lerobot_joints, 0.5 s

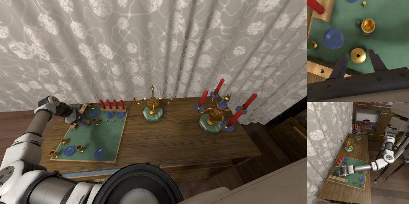R joints -68 80 92 65 78 82 84, 775 289 820, 7 -34 -94, -98 -19 0, 55. Torso joints 652. Base. Camera 246 -23 1444, 66 -20 -73, -29 -96 0
{"j1.pos": -68.3, "j2.pos": 80.0, "j3.pos": 91.6, "j4.pos": 65.5, "j5.pos": 78.4, "j6.pos": 81.8, "j7.pos": 84.0, "grip.pos": 50, "t1.pos": 652.4, "forward.pos": 0.0, "left.pos": 0.0, "turn_left.pos": 0.0}

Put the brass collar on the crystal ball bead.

{"j1.pos": -67.8, "j2.pos": 78.9, "j3.pos": 92.2, "j4.pos": 64.5, "j5.pos": 78.9, "j6.pos": 80.7, "j7.pos": 84.8, "grip.pos": 14, "t1.pos": 652.4, "forward.pos": 0.1, "left.pos": 0.0, "turn_left.pos": 0.0}
